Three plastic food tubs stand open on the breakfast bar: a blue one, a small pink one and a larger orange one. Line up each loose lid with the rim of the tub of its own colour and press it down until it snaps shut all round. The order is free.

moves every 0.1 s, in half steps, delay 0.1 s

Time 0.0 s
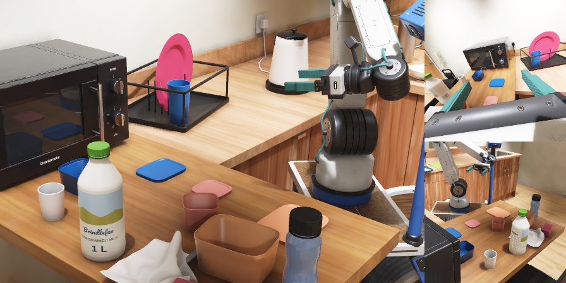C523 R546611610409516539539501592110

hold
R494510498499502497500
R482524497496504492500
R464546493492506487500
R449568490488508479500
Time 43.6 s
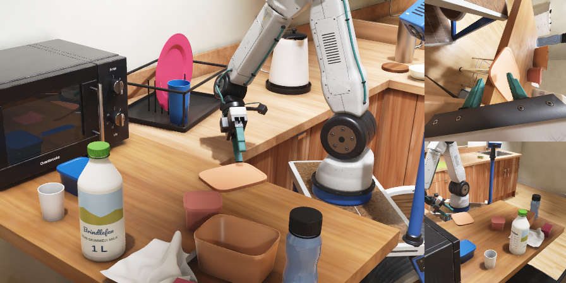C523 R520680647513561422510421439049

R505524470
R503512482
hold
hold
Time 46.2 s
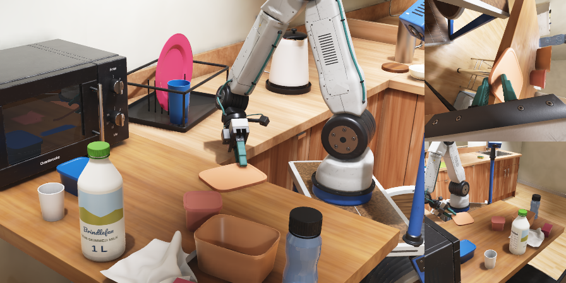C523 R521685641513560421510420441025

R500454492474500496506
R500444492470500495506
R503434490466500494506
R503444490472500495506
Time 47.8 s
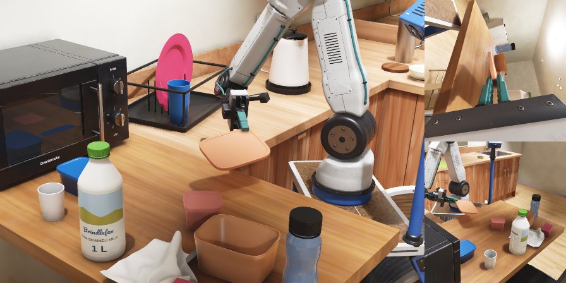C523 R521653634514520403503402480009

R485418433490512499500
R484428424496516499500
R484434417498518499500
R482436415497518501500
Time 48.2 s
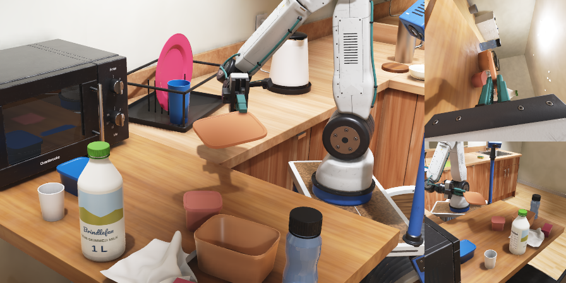C523 R518636618505515401501401485009

R483438413497518501500
R486442412500520500500
R487448408500522500500
R489452407500524500500
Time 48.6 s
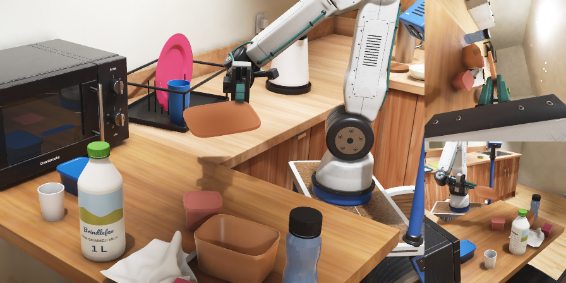C523 R514623599491514401499401486009

R492460405498524499500
R493466401498524499500
R496476398500526500500
R500484398500528500500
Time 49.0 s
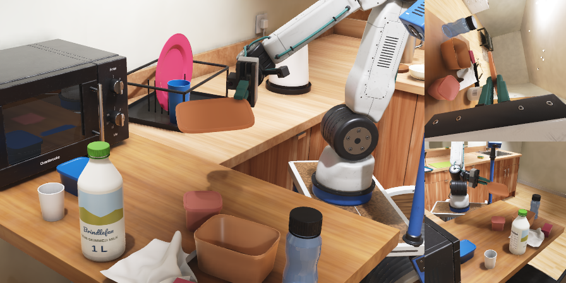C523 R512614578475513404497401487009

R504496405500528500500
R508508414500526500500
R510516428500522500500
R511520438500518500500
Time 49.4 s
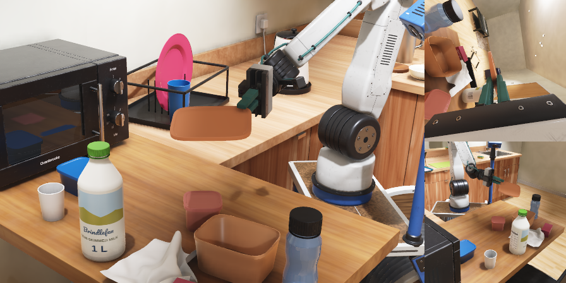C523 R513613558456513411494401489009

R512522447502514501500
R512524454503514499500
R512526455501514498500
R514528456500514500500
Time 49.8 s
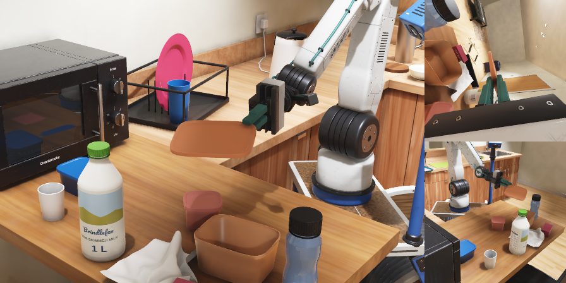C523 R516618546446514417493401488009

R514534454500516500500
R517542451498518499500
R522556444500520500500
R527566441500522500500
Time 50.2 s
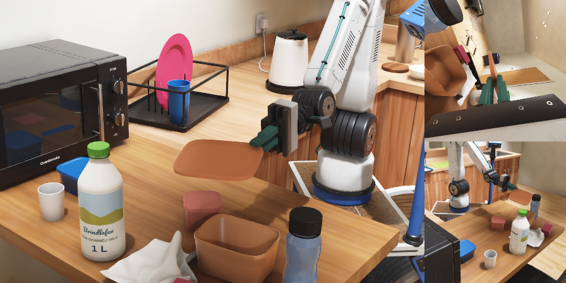C523 R520627536436513424491401490009

R530574444500522500500
R531576449500520500500
R525560462500516500500
R516542476500512500500
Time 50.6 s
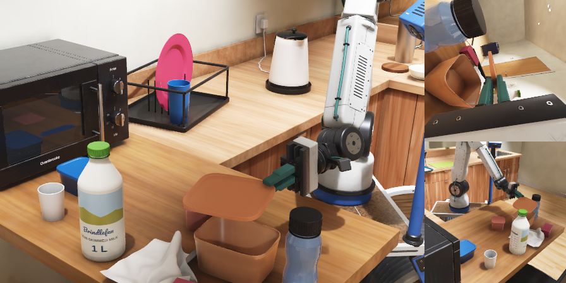C523 R526643524425514435490401491009

R508522488
R504510495
hold
R501500498
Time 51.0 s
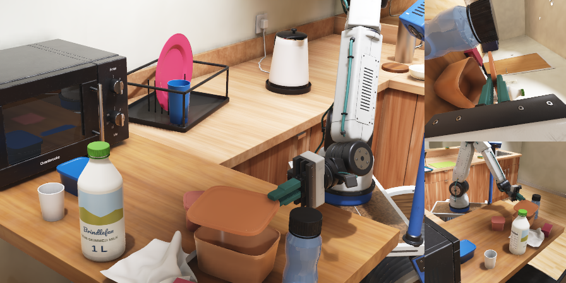C523 R528647521423514438489401491009

hold
R500500500
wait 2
R501518504497500503500
R500536508494498505500
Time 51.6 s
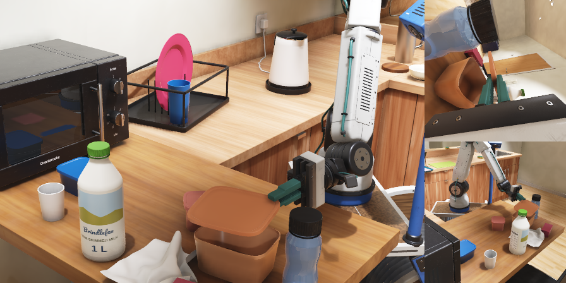C523 R528647521423514438489401491009

R500542506494496505500
R499538504496498505500
R499532502
R499524502
